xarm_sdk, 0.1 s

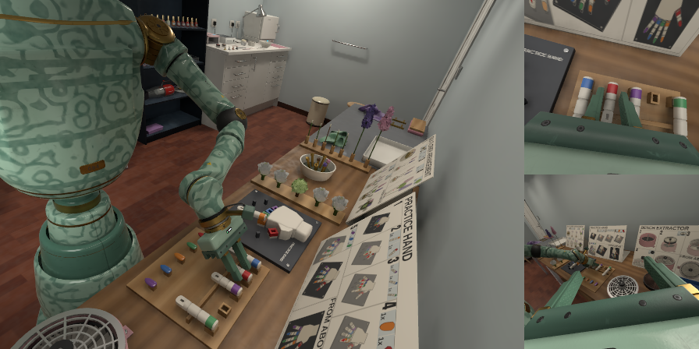R 370 -356 361, 69 70 -20, 72 -70 5, 110. L 583 104 43, 61 10 -79, 15 -99 -1, 28. Base. Camera 802 -255 572, -44 73 -53, 78 60 18
right.set_servo_cartesian([369.9, -356.2, 361.4, 165.7, -78.3, 59.8])
right.set_gripper_position(850)
left.set_servo_cartesian([582.9, 104.2, 42.7, -179.6, -38.3, 8.4])
left.set_gripper_position(215)
base.move(0.0, 0.0, 0.0)

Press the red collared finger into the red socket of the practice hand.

right.set_servo_cartesian([369.7, -356.1, 361.5, 165.8, -78.3, 59.8])
left.set_servo_cartesian([582.7, 105.0, 42.2, -179.6, -38.3, 8.4])
left.set_gripper_position(0)
